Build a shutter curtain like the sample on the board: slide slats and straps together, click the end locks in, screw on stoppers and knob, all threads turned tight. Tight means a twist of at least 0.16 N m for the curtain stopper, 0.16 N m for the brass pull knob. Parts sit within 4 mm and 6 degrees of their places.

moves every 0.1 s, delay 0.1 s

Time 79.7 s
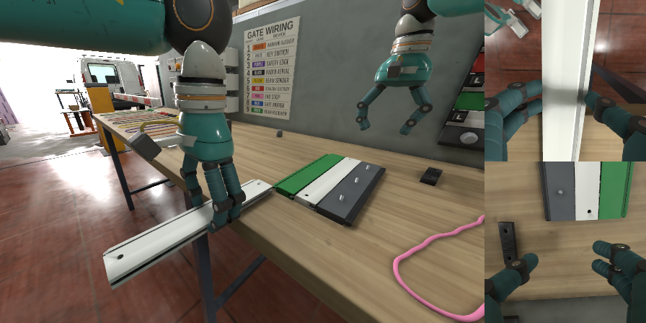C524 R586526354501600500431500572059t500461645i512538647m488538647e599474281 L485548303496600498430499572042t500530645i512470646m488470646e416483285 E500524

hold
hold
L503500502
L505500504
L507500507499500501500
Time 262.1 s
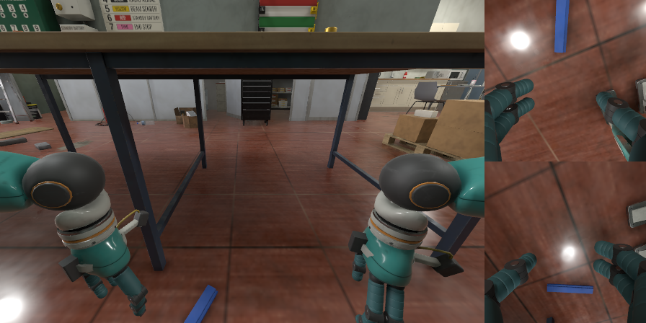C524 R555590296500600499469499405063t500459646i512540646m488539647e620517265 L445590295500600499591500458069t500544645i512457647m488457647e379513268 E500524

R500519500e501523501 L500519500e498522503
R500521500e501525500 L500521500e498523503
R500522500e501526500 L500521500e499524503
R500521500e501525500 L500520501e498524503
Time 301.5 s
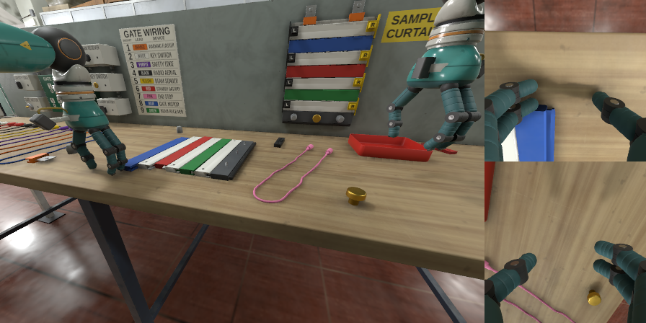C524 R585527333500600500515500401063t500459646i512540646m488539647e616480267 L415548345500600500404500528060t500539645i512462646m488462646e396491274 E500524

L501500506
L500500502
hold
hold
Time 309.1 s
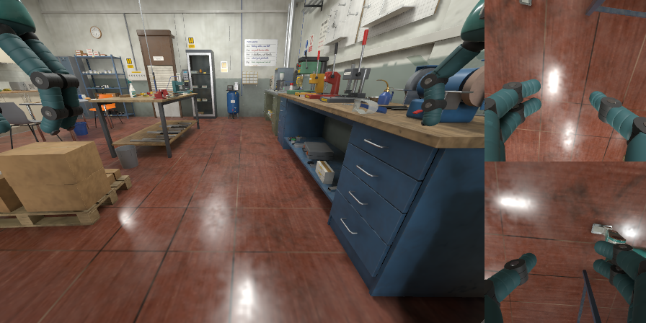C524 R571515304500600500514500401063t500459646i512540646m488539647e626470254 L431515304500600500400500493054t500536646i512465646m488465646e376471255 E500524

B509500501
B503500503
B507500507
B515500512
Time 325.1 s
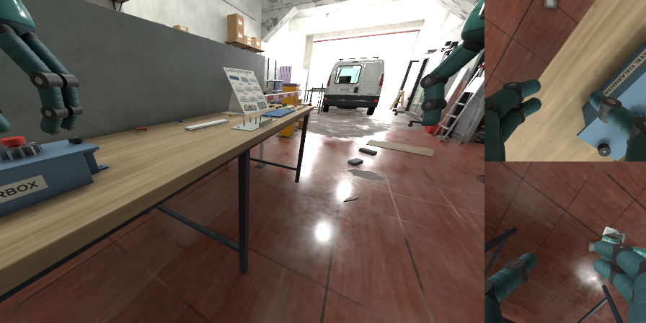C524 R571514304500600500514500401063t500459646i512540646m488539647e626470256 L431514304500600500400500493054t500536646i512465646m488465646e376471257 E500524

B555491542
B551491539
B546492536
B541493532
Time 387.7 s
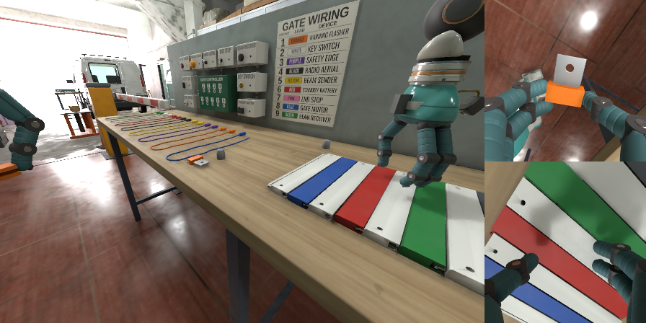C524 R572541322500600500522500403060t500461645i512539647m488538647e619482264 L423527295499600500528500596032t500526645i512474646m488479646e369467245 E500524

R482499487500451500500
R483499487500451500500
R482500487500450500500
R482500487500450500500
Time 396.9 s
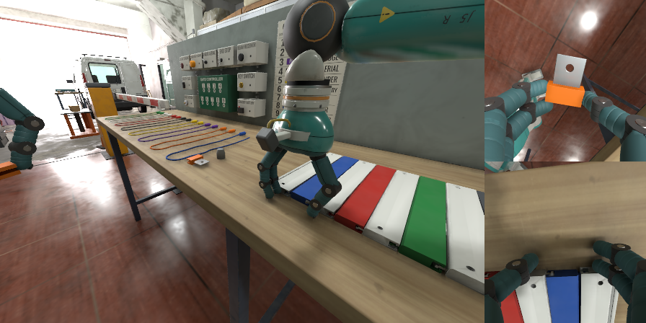C524 R522549311500600500432500573060t500461645i512539647m488538647e590487284 L423527295499600500528500596032t500526645i512474646m488479646e369467245 E500524

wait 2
R498491497 L510501500
R496482496500501500500t500504501i500496500m500496500 L521503500e509504516
R497480500500506499500t500511501i500488500m500488500 L533505501500501500500
R501483505498514498500t500507499i500495499m500495499 L542506501
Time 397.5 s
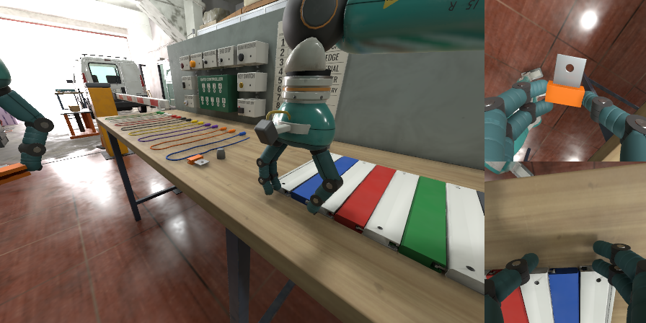C524 R521544310500600500433500574056t500463646i512537647m488537647e589484284 L429528295499600501528500596032t500526645i512474646m488479646e372469251 E500524

R505487511496523498500t500502500i500497500m500498500 L548508501
R508488517495530498500t500503499i500498499m500498499 L549507501500501500500
R510488519495534498500t500513497i500490498m500490498 L549507501
R511488519494534498500t500503500i500497500m500497500 L549507501
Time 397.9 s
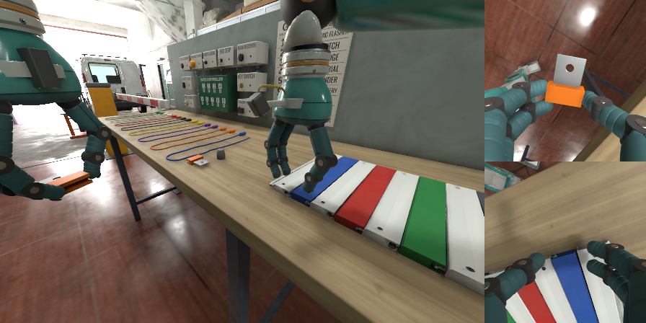C524 R524537317502600492472508596039t500472645i512529646m488529646e587482285 L453532296499600500529500596032t500526645i512474646m488479646e385476267 E500524

R510489519494534499500t500504500i500497500m500497500 L546506501500501499500
R510489519494534500500t500496501i500501501m500501501 L541506501
R511489519494534501500 L531505501
R511489519495534501500t500497501 L520503500
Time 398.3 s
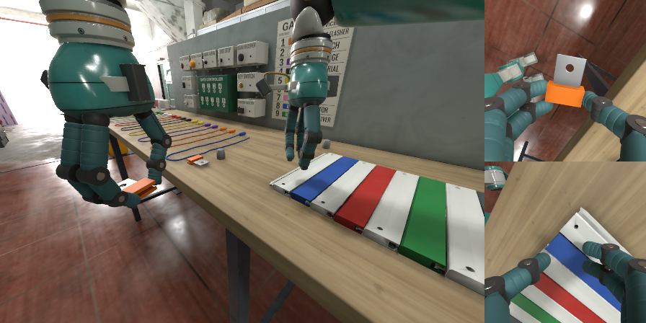C524 R528533324497599484518517597035t500474645i512527646m488527646e586480286 L470534297500600500530500595032t500526645i512474646m488479646e400481278 E500524

R511488518495533502500 L510501500
R510489517496531502500
R508492513497524502500
R505495509498517502500
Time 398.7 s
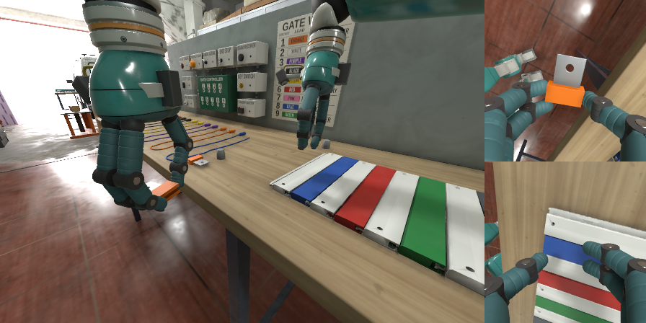C524 R532528332485597481560524576038t500472646i512527646m488527646e587478286 L474535297500600500530500595032t500526645i512474646m488479646e402481279 E500524

R503498505499509501500
hold
hold
hold
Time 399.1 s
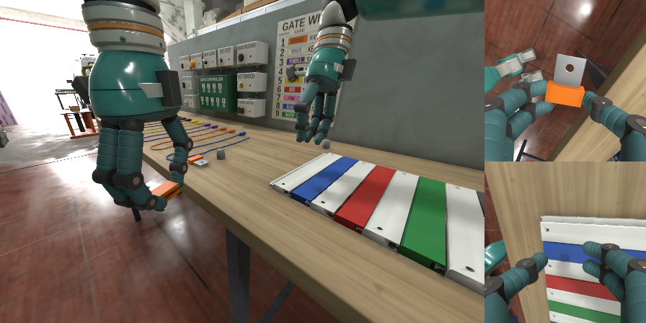C524 R533527334482597481568526569038t500472646i512527646m488527646e588478286 L474535297500600500530500595032t500526645i512474646m488479646e402481279 E500524

B501501497
B503505487
B506510472
B509514458
B512518446
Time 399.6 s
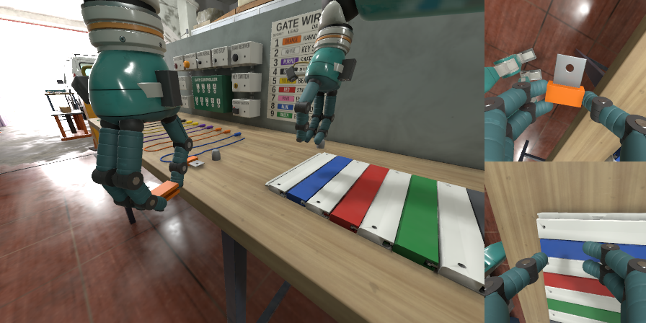C524 R533527334482597482568526569038t500472646i512527646m488527646e588478285 L474535297500600501530500595032t500526645i512474646m488479646e402481282 E500524

B514521437
R500500500 B515523431
B516524429
B516523430
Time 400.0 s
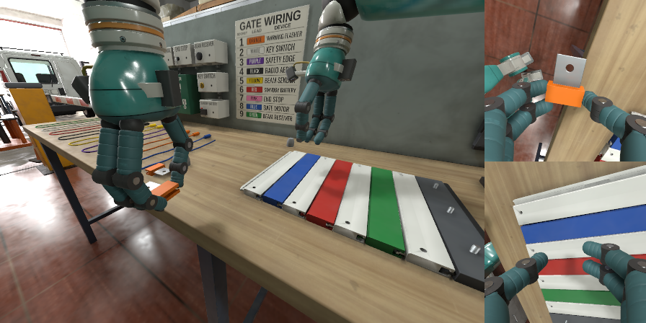C524 R533527334482597482568526569038t500472646i512527646m488527646e588478286 L474535297500600500530500595032t500526645i512474646m488479646e402481279 E500524

B515522433
B513520440
B511517450
B509513461
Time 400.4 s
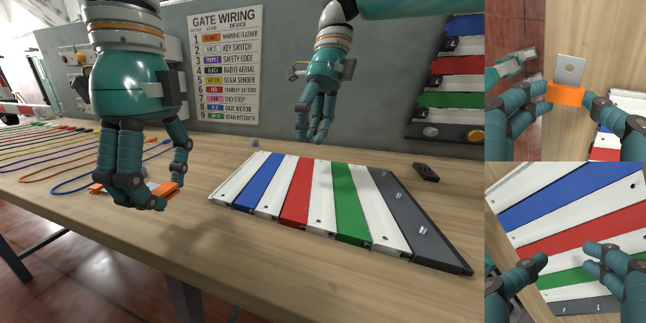C524 R533527334482597481568526569038t500472646i512527646m488527646e589478284 L474535297500600500530500595032t500526645i512474646m488479646e402481281 E500524

B506508475
B502503489
hold
hold
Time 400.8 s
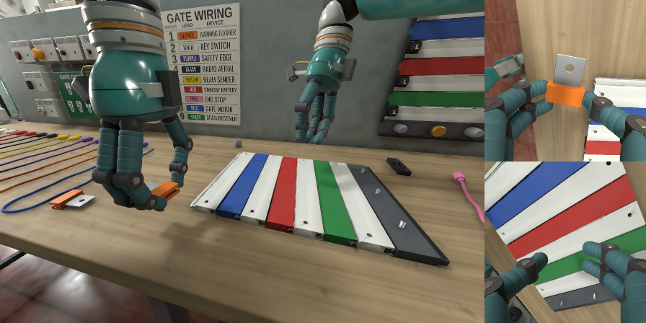C524 R533527334482597481568526569038t500472646i512527646m488527646e588478285 L474535297500600500530500595032t500526645i512474646m488479646e402481279 E500524

hold
hold
hold
hold
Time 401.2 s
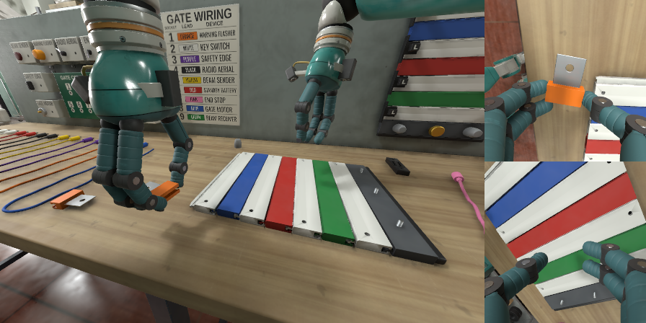C524 R533527334482597481568526569038t500472646i512527646m488527646e588478285 L474535297500600500530500595032t500526645i512474646m488479646e402481279 E500524

hold
L501511500
L502521500
L502523500
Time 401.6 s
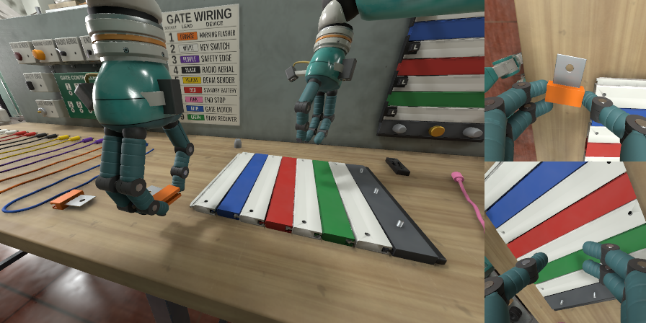C524 R533527334482597481568526569038t500472646i512527646m488527646e588478286 L474539297500600500530500595032t500526645i512474646m488479646e402484279 E500524

L501519500
L501511500
L500504499
hold
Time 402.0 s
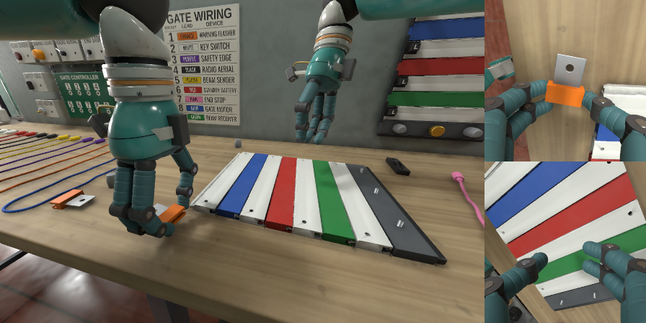C524 R533527334482597481568526569038t500472646i512527646m488527646e588478286 L474545297500600500530500595032t500526645i512474646m488479646e402487278 E500524

hold
L499501503498495501500
L497502505497490502500
L497505504498491501500
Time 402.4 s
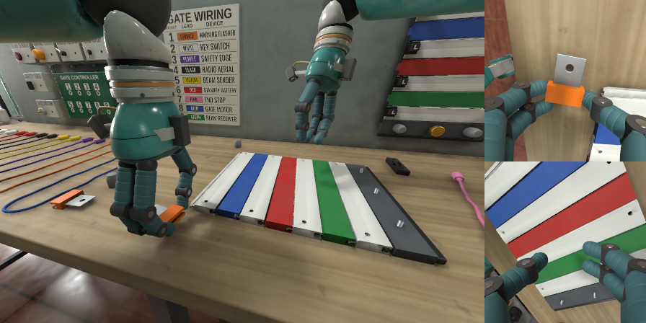C524 R533527334482597481568526569038t500472646i512527646m488527646e588478286 L473545298498600498521503598032t500526645i512474646m488479646e403487279 E500524

L498507502499495500500
L499509501
L500509500500499500500
L500506500
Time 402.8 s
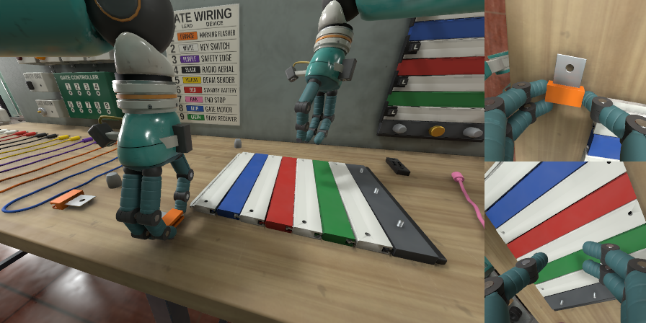C524 R533527334482597481568526569038t500472646i512527646m488527646e588478286 L473549298499600497518503598032t500526645i512474646m488479646e403489278 E500524

Lt500495499i500508498
Lt500498500i500503499
Lt500501500i500499500m500499500
Lt500502500i500498500m500498500
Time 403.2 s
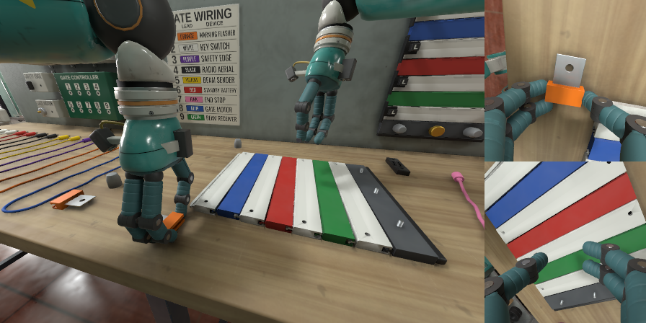C524 R533527334482597481568526569038t500472646i512527646m488527646e588478286 L473549298499600497518503598033t500526645i512473646m488479646e403489278 E500524

Lt500504500i500497500m500496500
Lt500505500i500496500m500495500
Lt500507500i500495500m500491500
Lt500507500i500498500
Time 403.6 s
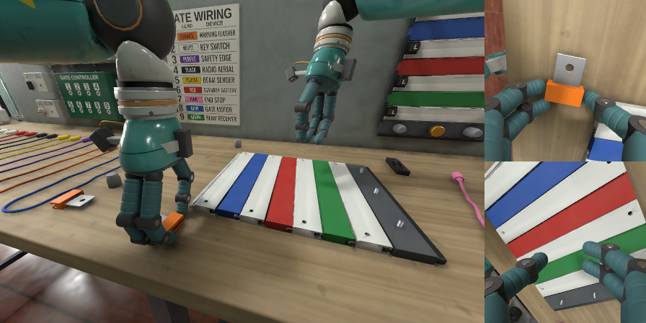C524 R533527334482597481568526569038t500472646i512527646m488527646e588478286 L473549298499600497518503598045t500532645i512468647m488472646e403489278 E500524

Lt500506500i500499500
hold
hold
hold
L499498499505502499500
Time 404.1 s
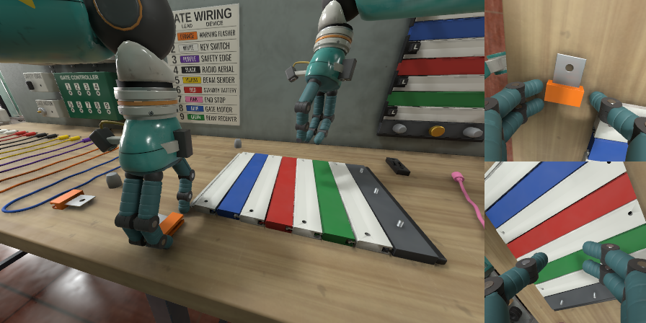C524 R533527334482597481568526569038t500472646i512527646m488527646e588478286 L473549298499600497518503598051t500536645i512468647m488468646e403489278 E500524

L498497498511504497500t500500501
L497496497516506496500t500498500
L497495497518507495500t500497500
L498496498514506495500
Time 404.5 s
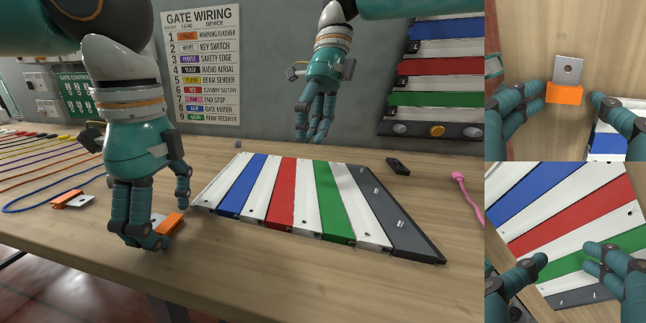C524 R533527334482597481568526569038t500472646i512527646m488527646e588478286 L472547298505598519526481595050t500535645i512468647m488468646e396489274 E500524

L499497499510504497500
L501498503505502498500
L502500507
L503500510500500500500
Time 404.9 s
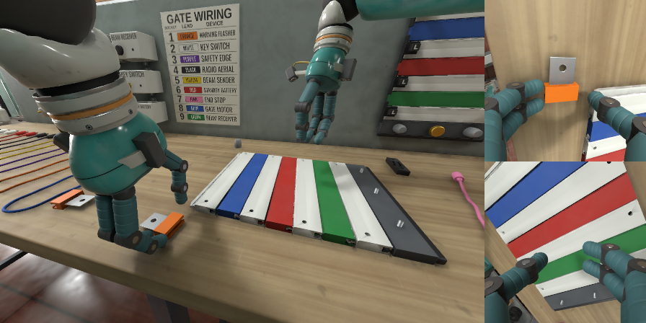C524 R533527334482597481568526569038t500472646i512527646m488527646e588478286 L472546299509596527529471591049t500534645i512468647m488468646e394489272 E500524

L503500510
L503500509
L503500509
L503500509
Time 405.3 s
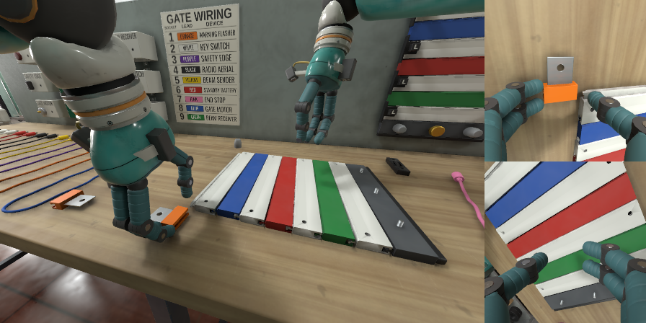C524 R533527334482597481568526569038t500472646i512527646m488527646e588478286 L474546303509596527529471591049t500534645i512468647m488468646e396489274 E500524

L503500509
L504500509
L503500508
L502500505
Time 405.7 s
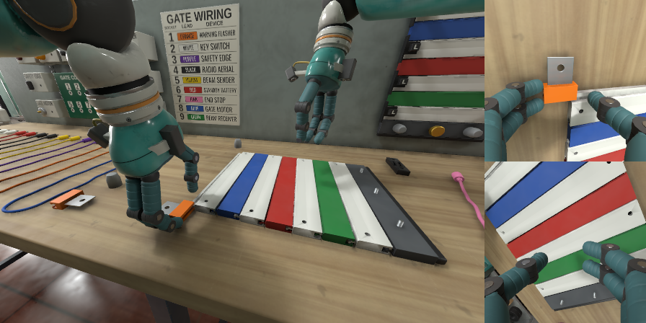C524 R533527334482597481568526569038t500472646i512527646m488527646e588478286 L475546307509596527529471591049t500534645i512468647m488468646e397489275 E500524

hold
hold
hold
L501500504
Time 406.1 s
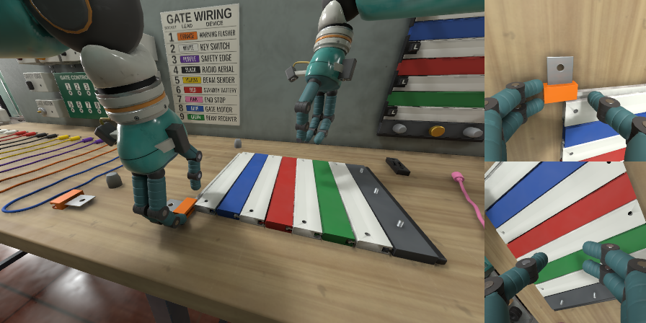C524 R533527334482597481568526569038t500472646i512527646m488527646e588478286 L475546308509596528529471591049t500534645i512468647m488468646e398489275 E500524

L503500509
L504500510
L502500509
L495499506
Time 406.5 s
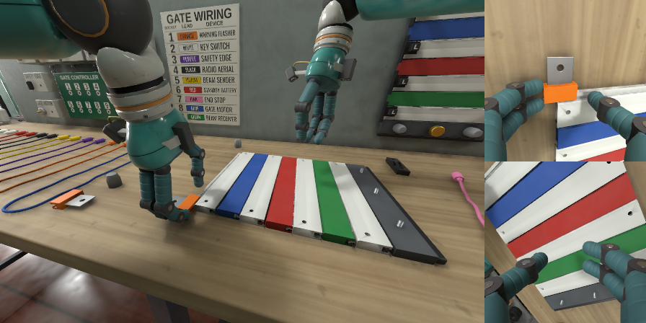C524 R533527334482597481568526569038t500472646i512527646m488527646e588478286 L476546311509596527529471591049t500534645i512468647m488468646e399489276 E500524

L488498503
L488499504
L493500508
L500500512
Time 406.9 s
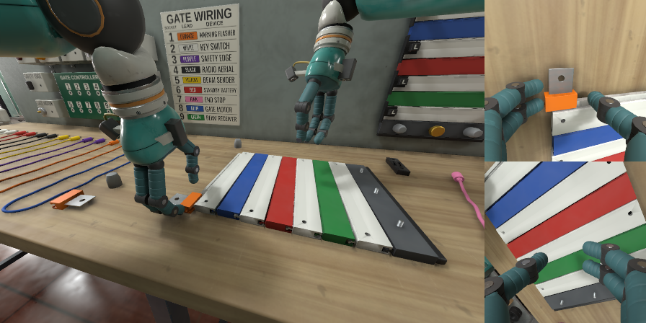C524 R533527334482597481568526569038t500472646i512527646m488527646e588478286 L472546313509596527529471591049t500534645i512468647m488468646e397488275 E500524

L504500516
L507500522e512496508
L509500527
L511499531
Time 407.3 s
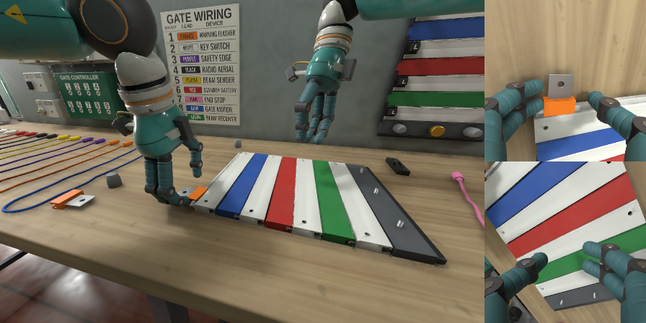C524 R533527334482597481568526569038t500472646i512527646m488527646e588478286 L474546322509596527529471591049t500534645i512468647m488468646e402487278 E500524

L511500532
L511499532
L511500532
L511500532
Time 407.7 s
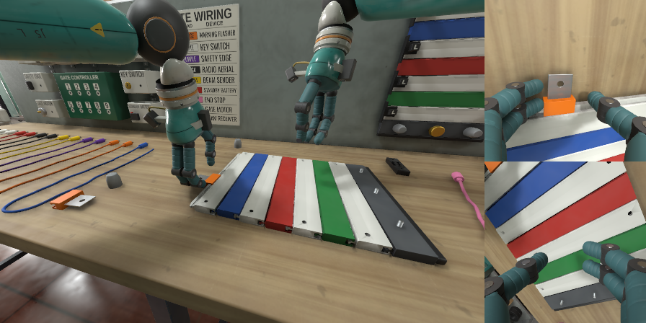C524 R533527334482597481568526569038t500472646i512527646m488527646e588478285 L479546338508596527529472591049t500534645i512468647m488468646e411487283 E500524

L511500532
L510500532
L510500530
L509500525
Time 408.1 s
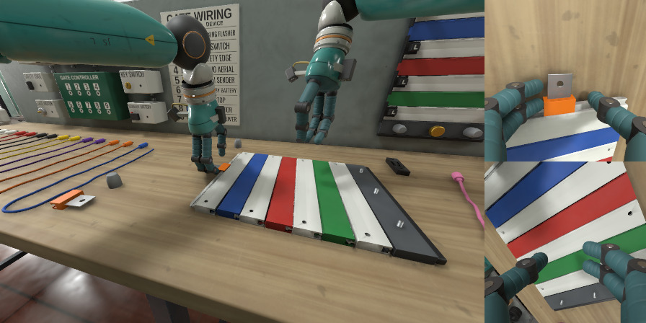C524 R533527334482597481568526569038t500472646i512527646m488527646e588478285 L483546350508596527529472591049t500534645i512468647m488468646e423487286 E500524

L506500518
L504500513
L503499510
L502500505
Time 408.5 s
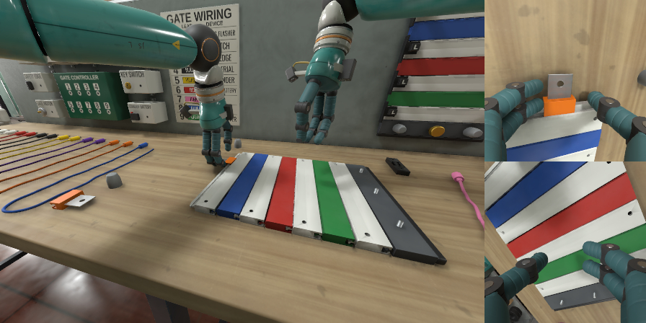C524 R533527334482597481568526569038t500472646i512527646m488527646e588478286 L486546358508596527529471591049t500534645i512468647m488468646e430486288 E500524

hold
hold
L499490497
L497481494500502500500t500502500i500497500m500497500
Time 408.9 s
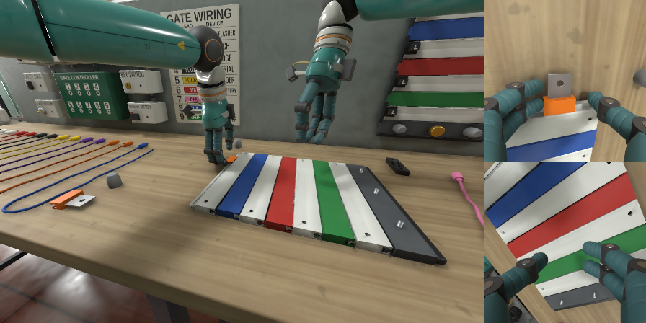C524 R533527334482597481568526569038t500472646i512527646m488527646e588478285 L486545358508596527529471591049t500534645i512468647m488468646e430485288 E500524

L490481491499510500500
L483488488498519501500t500502500
L477494486498529501500
L473496484498537502500
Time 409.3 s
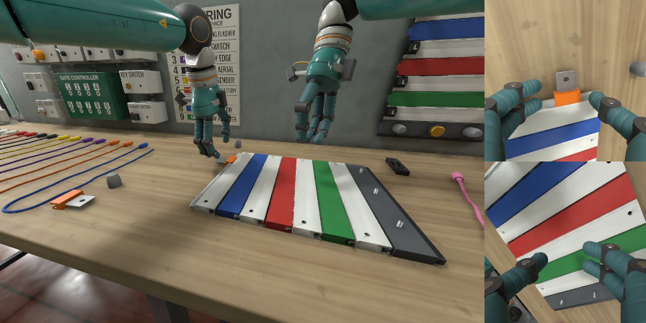C524 R533527334482597481568526569038t500472646i512527646m488527646e588478285 L479539353514596522553474580053t500535645i512465647m488466646e420483286 E500524

L471497483497539502500
L471497482497539503500
L472498482499539503500
L472498482499540503500
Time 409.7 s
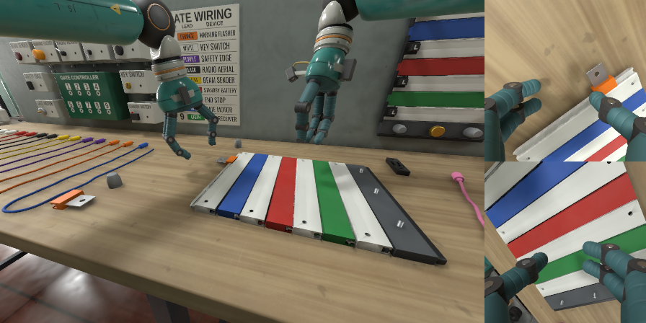C524 R533527334482597481568526569038t500472646i512527646m488527646e588478285 L468538345519598510587479544053t500536645i512465647m488466646e408482282 E500524

L472498483499540504500
L472498483500540504500
L472498482501540504500
L472498482502539504500
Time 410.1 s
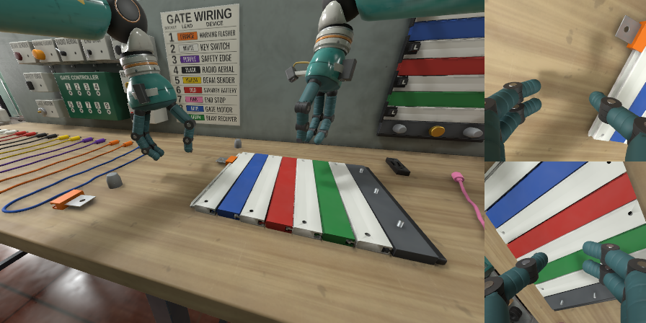C524 R533527334482597481568526569038t500472646i512527646m488527646e588478285 L456537337516599498598484486053t500536645i512465647m488466646e401480279 E500524

L472498481502539504500
L472498481502540503500
L472497482502540503500
L472497482503539503500
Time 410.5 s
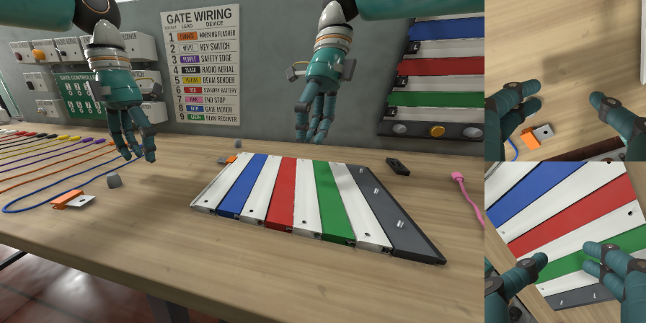C524 R533527334482597481568526569038t500472646i512527646m488527646e588478285 L442535328507600494568491427053t500536645i512465647m488466646e392478273 E500524

L472498481504539502500
L472498481504539502500
L472498482504539501500
L474498483503537501500
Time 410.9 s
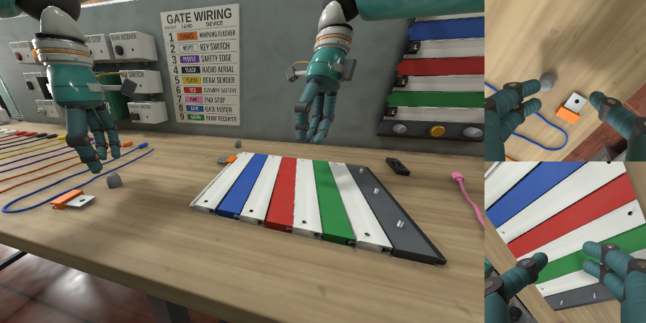C524 R533527334482597481568526569038t500472646i512527646m488527646e588478286 L431534320501600497523497403053t500536645i512465647m488466646e381475264 E500524

L479499486502529501500
L486499491502520500500
L493499495501510499500
L498499498500503500500
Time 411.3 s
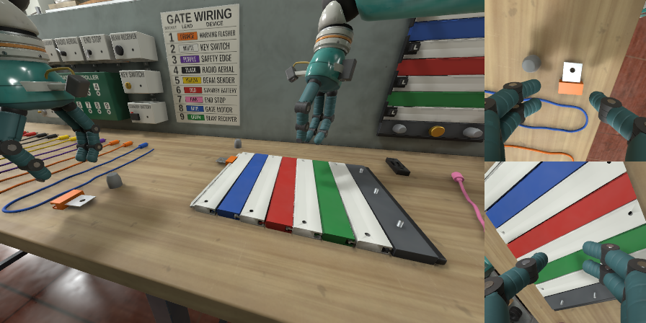C524 R533527334482597481568526569038t500472646i512527646m488527646e588478286 L423534315500600500485500401053t500536645i512465647m488466646e376473257 E500524

L500500500
hold
L500502500
L497509499
